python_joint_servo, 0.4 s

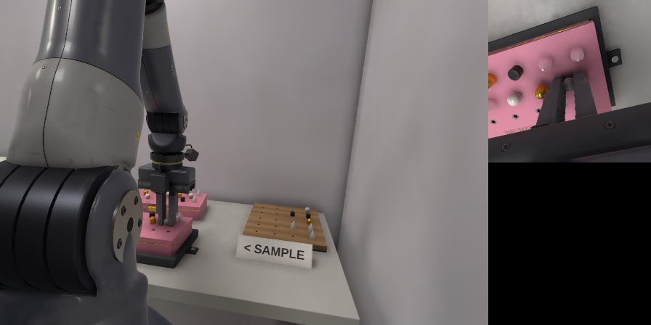R joints -33 24 112 0 44 9, 340 179 922, 0 0 -100, 40 -92 0, 13. Torso joints 507. Base. Camera -51 -260 1174, 83 52 -19, 54 -84 6
arm.servo_j([-0.571, 0.411, 1.960, -0.007, 0.768, 0.164])
arm.gripper.move(0.013)
torso.move(0.507)
base.move(0.000, 0.000, 0.000)

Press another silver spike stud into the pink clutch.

arm.servo_j([-0.568, 0.395, 1.956, 0.003, 0.784, 0.154])
arm.gripper.move(0.028)
